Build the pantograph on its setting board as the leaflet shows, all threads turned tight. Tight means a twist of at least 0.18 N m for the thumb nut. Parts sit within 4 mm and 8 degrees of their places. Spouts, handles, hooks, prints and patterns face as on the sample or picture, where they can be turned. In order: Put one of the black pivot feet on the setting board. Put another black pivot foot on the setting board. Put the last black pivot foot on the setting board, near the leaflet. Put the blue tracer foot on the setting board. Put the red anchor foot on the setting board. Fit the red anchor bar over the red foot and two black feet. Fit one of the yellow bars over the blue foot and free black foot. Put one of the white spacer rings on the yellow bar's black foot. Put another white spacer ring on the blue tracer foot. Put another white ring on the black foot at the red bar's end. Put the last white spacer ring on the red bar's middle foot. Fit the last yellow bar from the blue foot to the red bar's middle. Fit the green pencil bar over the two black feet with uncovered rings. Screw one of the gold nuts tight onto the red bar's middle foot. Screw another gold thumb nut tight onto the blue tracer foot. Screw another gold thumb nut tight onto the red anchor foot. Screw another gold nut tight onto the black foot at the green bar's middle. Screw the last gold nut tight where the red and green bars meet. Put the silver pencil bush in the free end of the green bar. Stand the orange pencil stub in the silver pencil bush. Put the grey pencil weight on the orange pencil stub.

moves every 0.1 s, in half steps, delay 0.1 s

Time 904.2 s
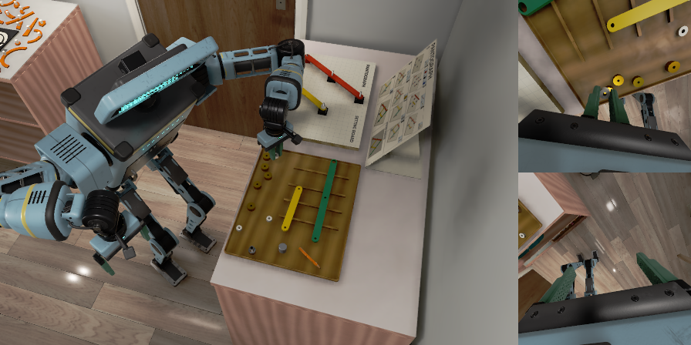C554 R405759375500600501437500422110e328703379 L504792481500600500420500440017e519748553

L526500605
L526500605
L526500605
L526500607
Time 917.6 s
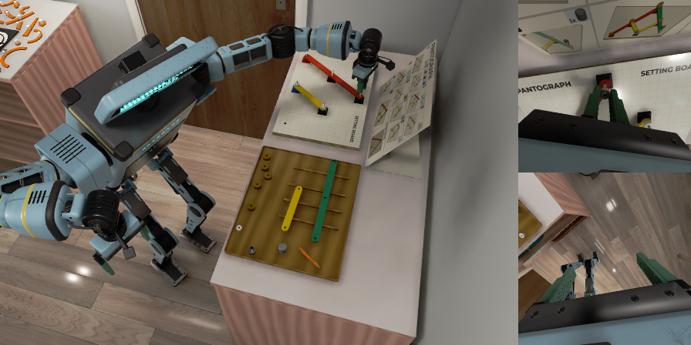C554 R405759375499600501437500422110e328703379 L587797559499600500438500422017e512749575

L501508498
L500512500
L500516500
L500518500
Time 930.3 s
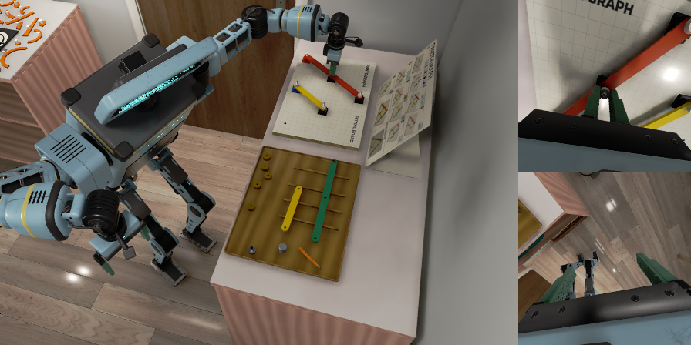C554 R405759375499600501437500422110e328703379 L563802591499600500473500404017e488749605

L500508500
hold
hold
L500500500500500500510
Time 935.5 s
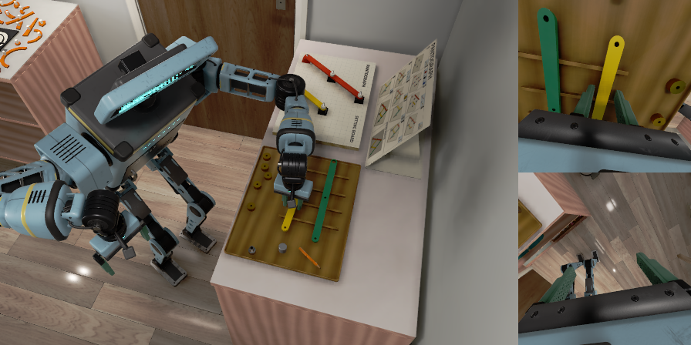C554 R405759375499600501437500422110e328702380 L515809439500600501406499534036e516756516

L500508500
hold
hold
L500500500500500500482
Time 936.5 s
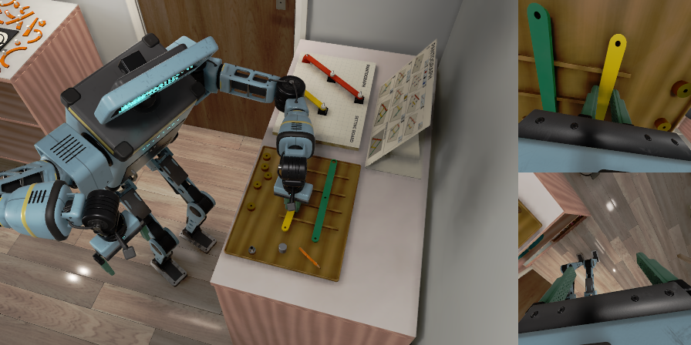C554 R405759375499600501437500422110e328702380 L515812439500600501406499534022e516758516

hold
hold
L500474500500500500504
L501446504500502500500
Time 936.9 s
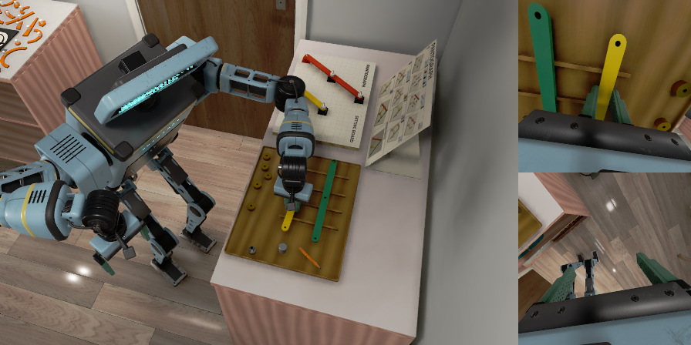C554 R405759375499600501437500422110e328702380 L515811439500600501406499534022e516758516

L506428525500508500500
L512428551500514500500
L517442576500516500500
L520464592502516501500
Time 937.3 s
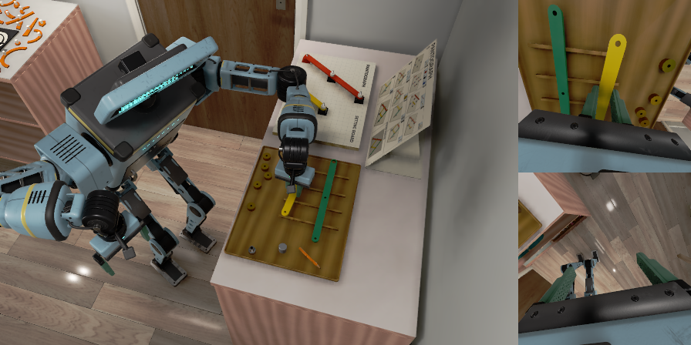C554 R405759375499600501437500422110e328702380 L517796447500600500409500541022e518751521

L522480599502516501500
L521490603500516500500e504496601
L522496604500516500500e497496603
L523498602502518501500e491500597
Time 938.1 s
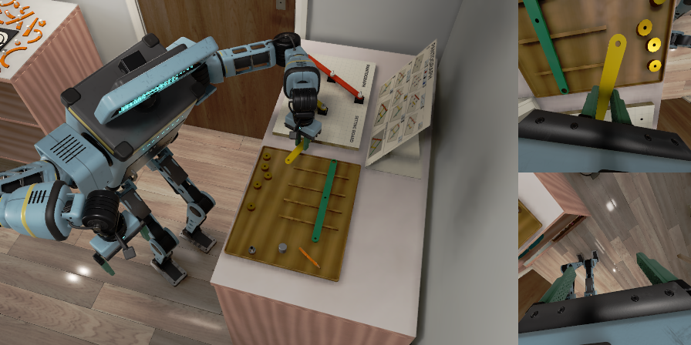C554 R405759375500600501437500422110e328702380 L526792491500600501422499563022e516749563

L522500604502516501500
L521500601502516501500
L521500601500518500500
L523500602500518500500
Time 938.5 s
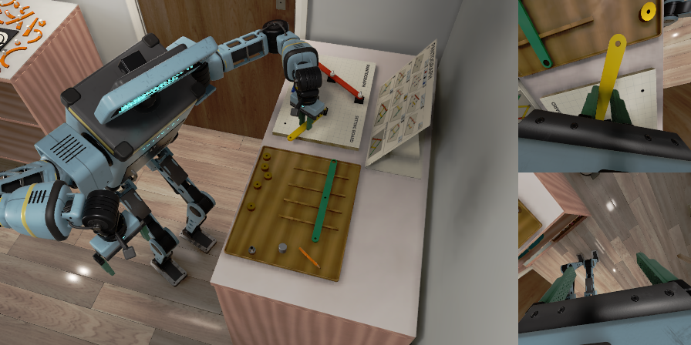C554 R405759375500600501437500422110e328702380 L531792514499600500431499572022e508750583

L522500604500516500500
L523500602500516500500
L523500602502516501500
L521500601502516501500
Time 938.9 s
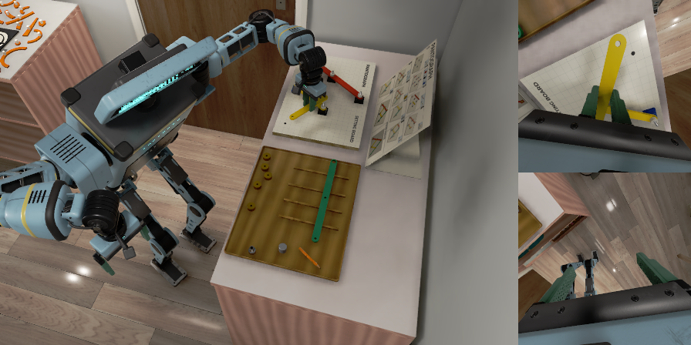C554 R405759375500600501437500422110e328702380 L536792537499600500441500581022e495749599

L521500601500518500500
L522500604500518500500e452502538
L523502602501516498500e457506531
L523504602501516498500
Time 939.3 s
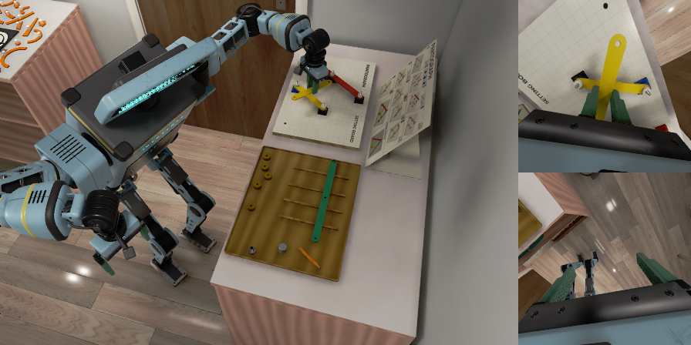C554 R405759375499600501437500422110e328703380 L540792559499600500452500588022e484749608

L522508599502518501500
L521514595502516501500
L515516571501512498500
L509518546501508498500
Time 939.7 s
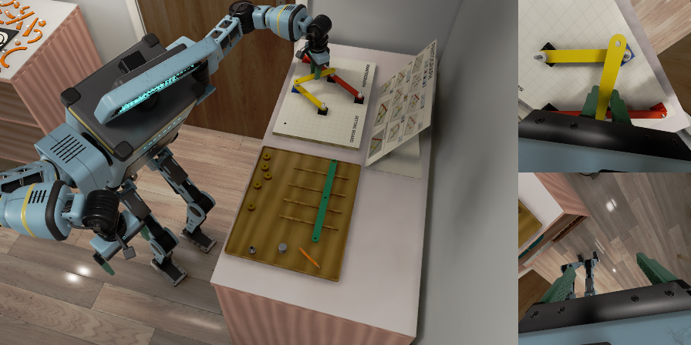C554 R405759375499600501437500422110e328702380 L545795580499600500462500593022e477748613

L505514521
L502508507502502501500
hold
hold
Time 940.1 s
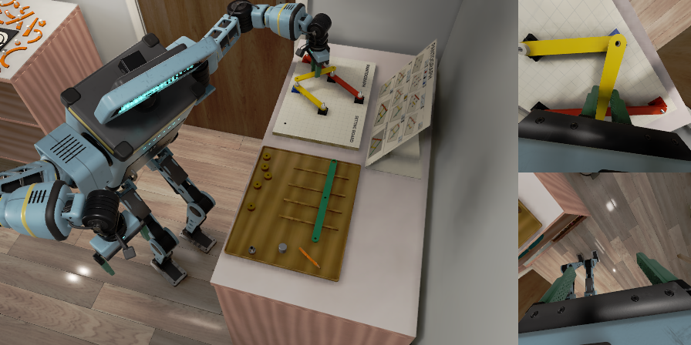C554 R405759375499600501437500422110e328702380 L545797584499600500465499594022e475748614

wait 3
L500504500
L498506499
L498508499
L500510500
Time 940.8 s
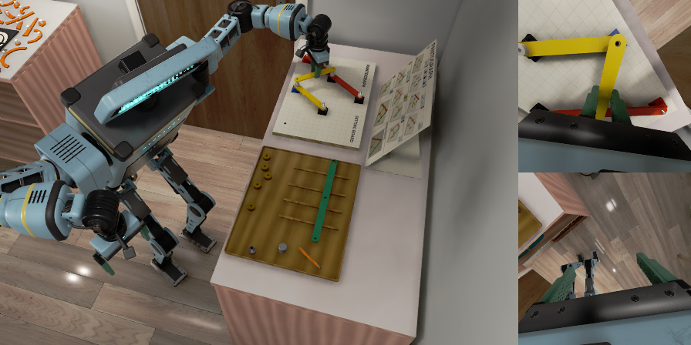C554 R405759375499600501437500422110e328702380 L545798584499600500465499594022e475748614

L500516500
L500520500e500506500
L500514500e500506500
L500506500e500502500
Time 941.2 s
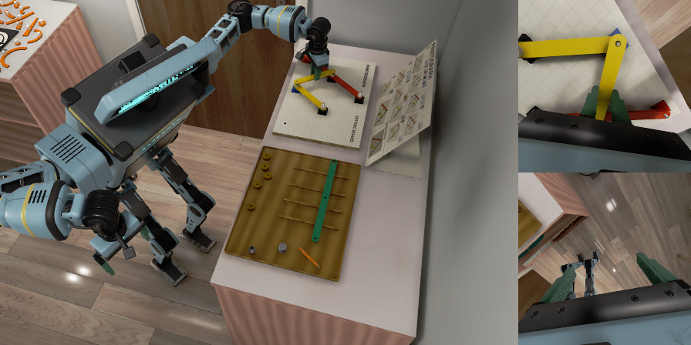C554 R405759375499600501437500422110e328703380 L545801584499600500465499594022e475749614

L500502500e500500500
hold
hold
hold
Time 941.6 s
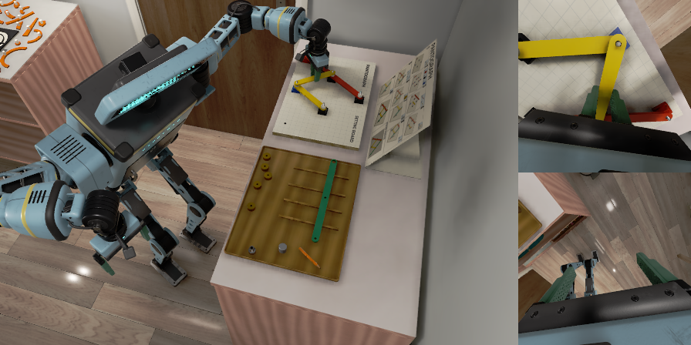C554 R405759375499600501437500422110e328703380 L545802584499600500465499594022e475749614

L500500500500500500510
hold
hold
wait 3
L501474496
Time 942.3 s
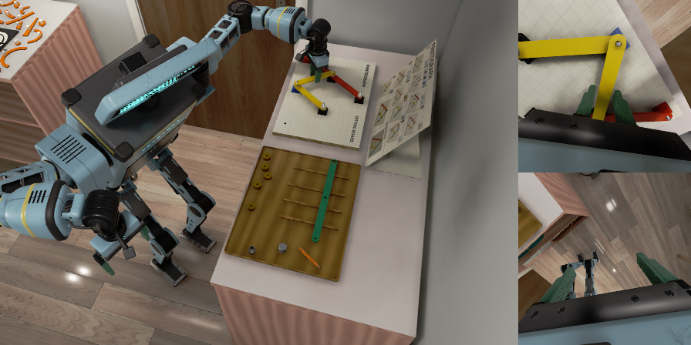C554 R405759375499600501437500422110e328703380 L545802584499600500465499594032e475749614

L500452483500498500500
L499462444500490500500
L497484408500482500500
L499496391500480500500
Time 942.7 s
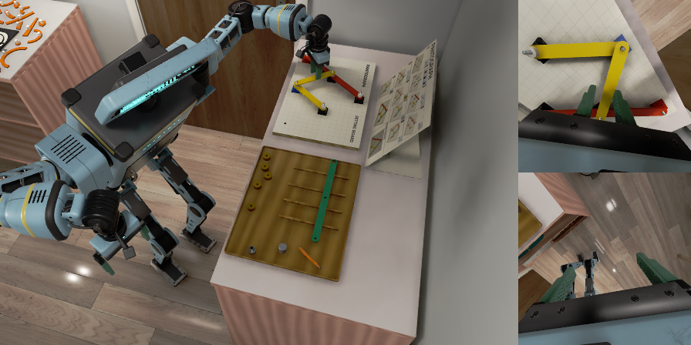C554 R405759375499600501437500422110e328703380 L545795579499600500462499593032e477749612

L498498387500478500500
L497500390499478502500
L497500390497480501500
L497500390498480499500
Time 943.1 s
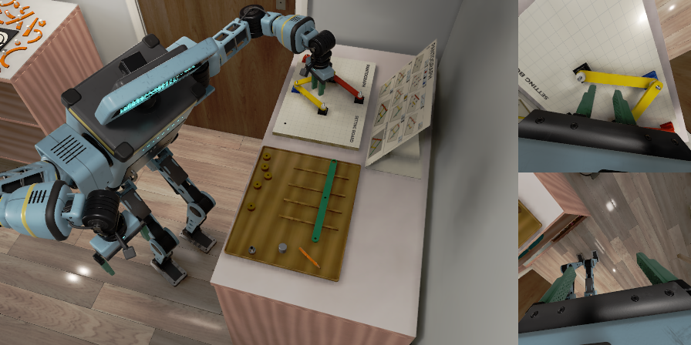C554 R405759375499600501437500422110e328703380 L545794554499600501448499585032e488749605

L497500389500480500500e559502442
L497500390500480500500e559500436
L497500389500478500503e557498431
L497502389500478500500
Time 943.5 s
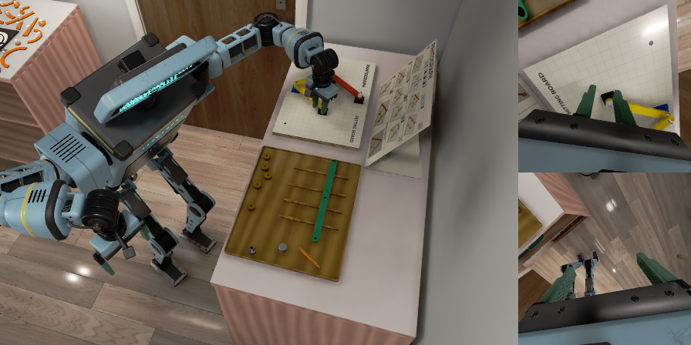C554 R405759375499600500437500422110e328702380 L544794530499600501436499576032e501750592

L497498389498478499500
L497500390498480499500
L497500389500480500500
L497500389500480500500
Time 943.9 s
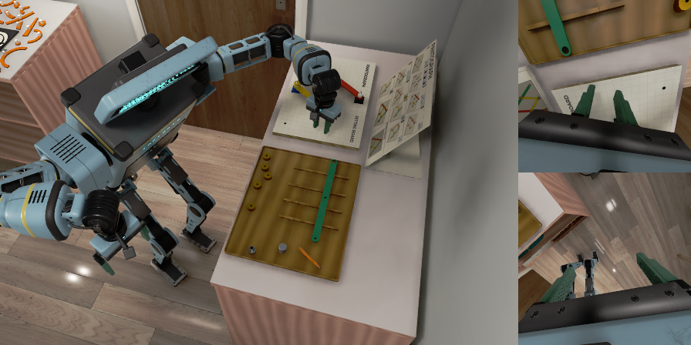C554 R405759375499600501437500422110e328702380 L544795506499600501424499565035e512750575

L499500391500480500500
L497502390498478499500e522494402
L497502390498478499500
L497504389498480499500
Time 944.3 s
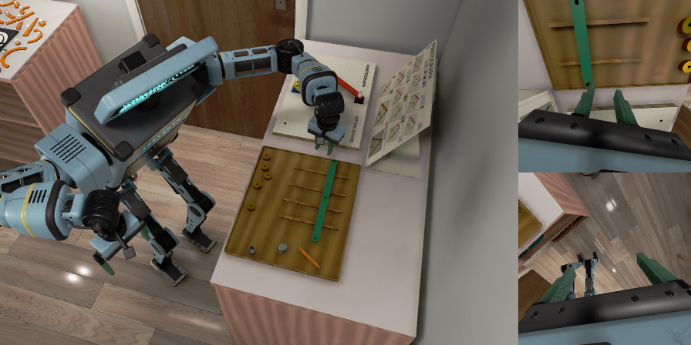C554 R405759375499600501437500422110e328702380 L544795482499600501415498552035e519750553

L497510390501480498500
L497520395501480498500
L498530404498480499500
L500540430498484499500
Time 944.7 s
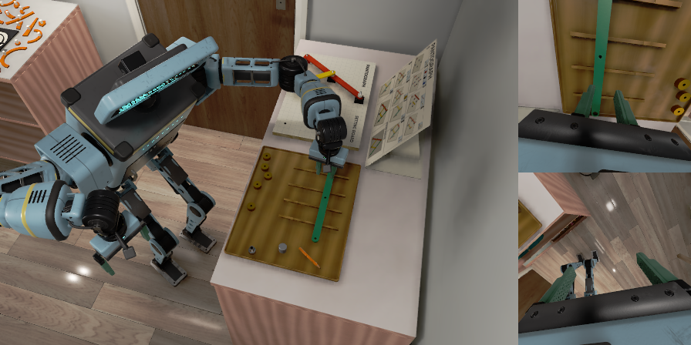C554 R405759375499600501437500422110e328702380 L543797458499600501407499538035e519751530

L500540460500490500500
L499528485500494500500
L501514496
L502504501
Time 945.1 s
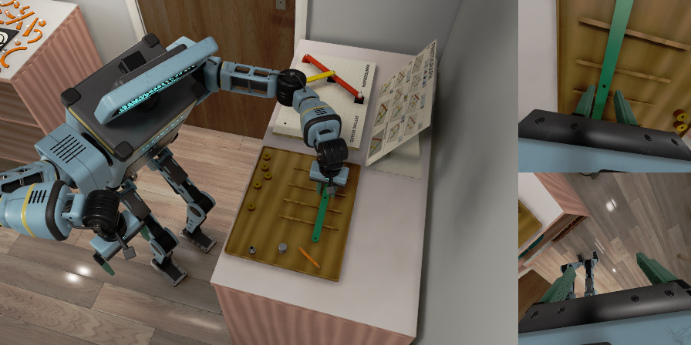C554 R405759375499600501437500422110e328702380 L543805447499600501404498529035e517754519

hold
hold
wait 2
L500520500
L500538500
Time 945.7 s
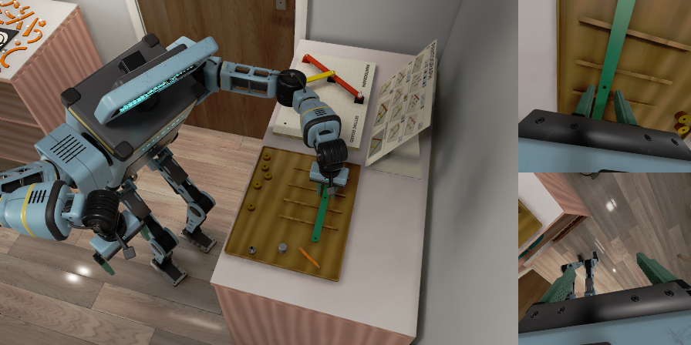C554 R405759375499600501437500422110e328702380 L543805448499600501404499529035e517754519

L500536500
L500518500
L500506500
hold
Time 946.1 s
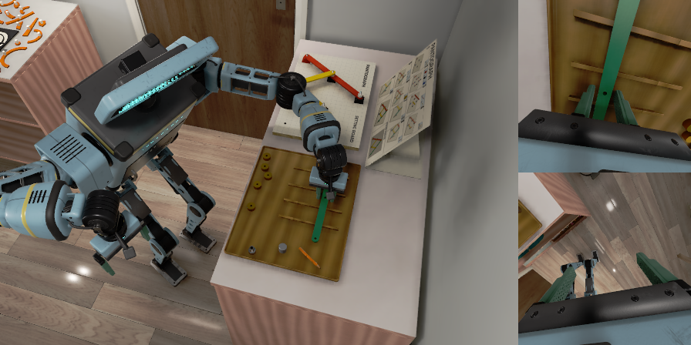C554 R405759375499600501437500422110e328702380 L543811447499600501404499529035e517757519

L500500500500500500484
hold
hold
hold
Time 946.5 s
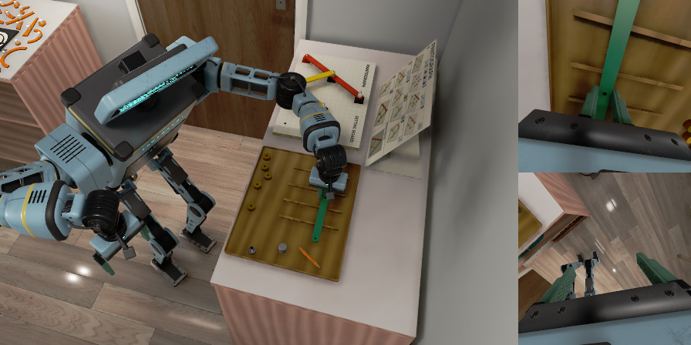C554 R405759375499600501437500422110e328702380 L543812448499600501404499529022e517757519

hold
L500500500500500500495
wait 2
L500476500500498500504
L499452502500496500500
L501440509498484499500
L501444520500470500500
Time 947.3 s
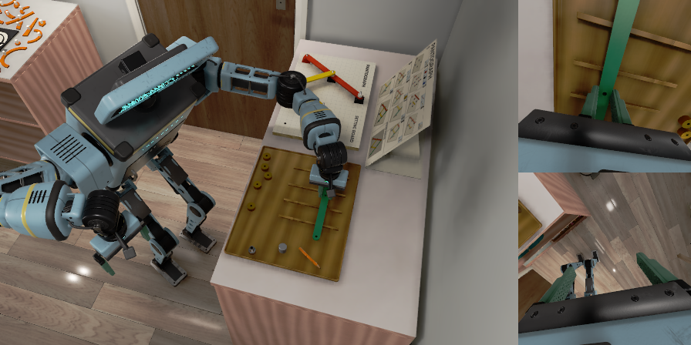C554 R405759375499600501437500422110e328702380 L543807448499600501404499528022e517755520

L503452533500464500500
L503462544500464500500
L505472553500464500500
L503478556502464501500
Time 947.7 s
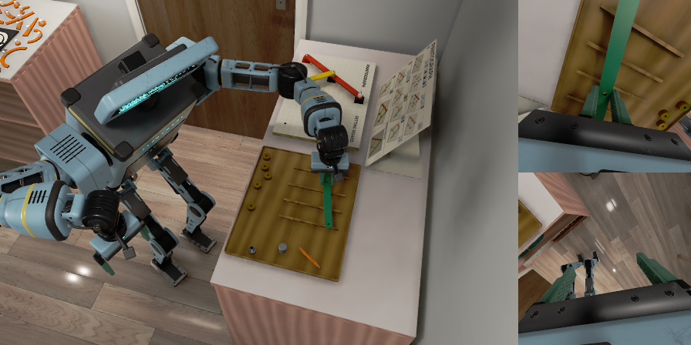C554 R405759375499600501437500422110e328702380 L543796454500600500400500503022e519751526

L504484559502464501500
L504490559500464500500e503492558
L506494561500462500500
L506494561499464502500
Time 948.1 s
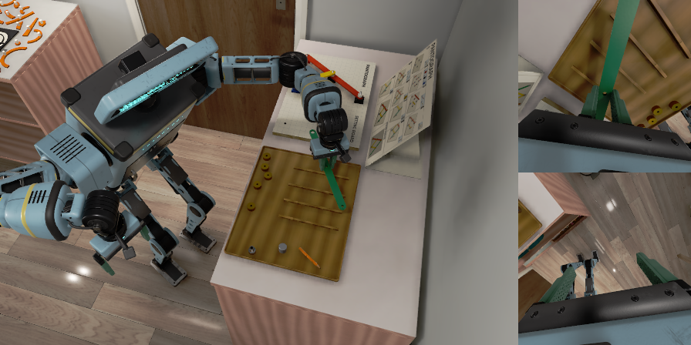C554 R405759375500600501437500422110e328702380 L544792467500600501403500476022e520749539

L506498561499464502500
L504498561500464500500
L504500561502464501500
L506500561502464501500
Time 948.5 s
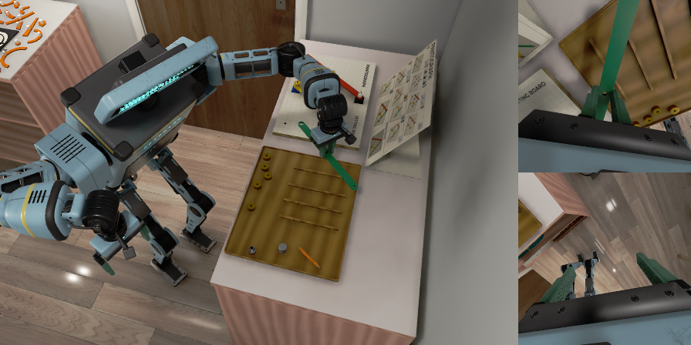C554 R405759375499600501437500422110e328702380 L545792480500600500414500450022e519749551

L506500561500462500500
L506500561500462500500
L504500561500464500500
L504500559500464500500
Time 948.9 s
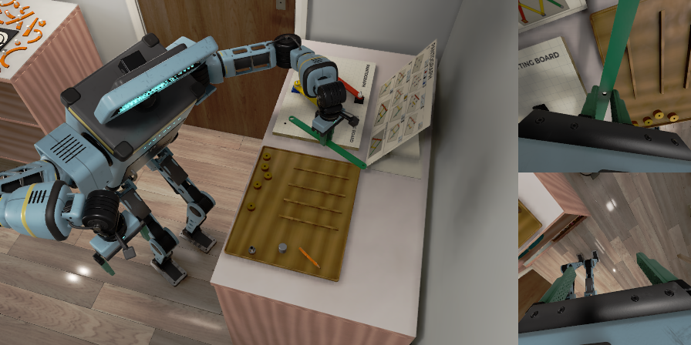C554 R405759375499600501437500422110e328702380 L546792494499600500431500427022e516750563

L506500560500464500500
L506500561500464500500
L506500561502464501500
L504500561501464503500
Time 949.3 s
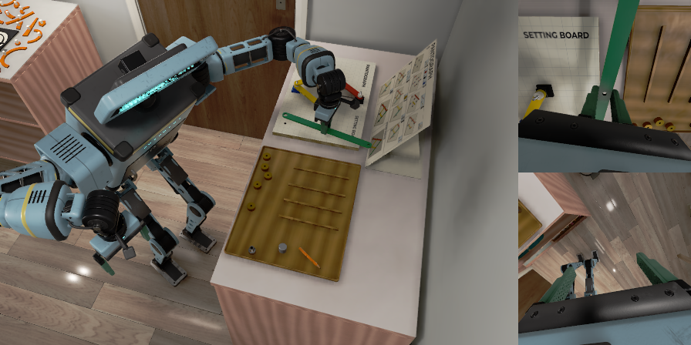C554 R405759375499600501437500422110e328702380 L547792507500600500454500411022e512750574

L504500561500464500500
L506500561500464500500
L506500561500464500500
L506502560500464500500
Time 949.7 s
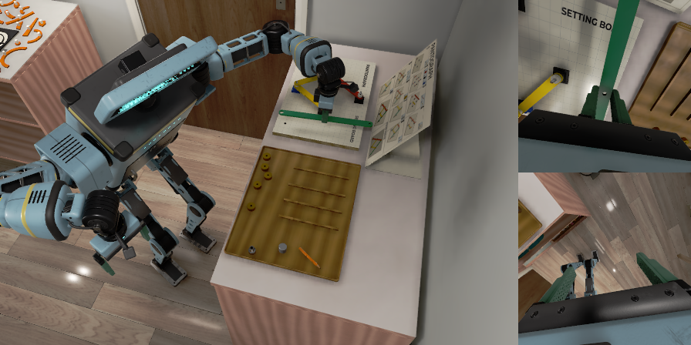C554 R405759375499600501437500422110e328702380 L548792521499600500480500402022e507750584

L506504561500464500500
L504506561500464500500
L504508561500462500500
L504510559500464500500
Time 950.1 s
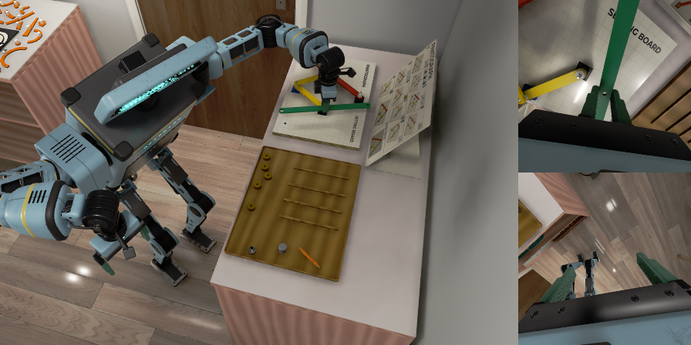C554 R405759375499600501437500422110e328702380 L549793534499600500507500400022e501750592

L505514551502470501500
L504516537502474501500
L501514520500484500500
L502508507500494500500
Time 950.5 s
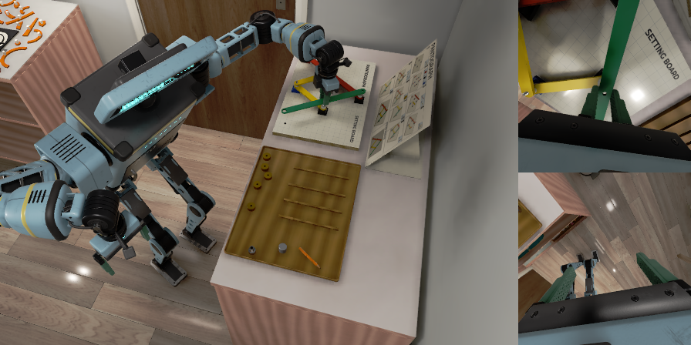C554 R405759375499600501437500422110e328702380 L550795545499600500531501405022e496750598

L499504502500498500500
L500502500
hold
hold
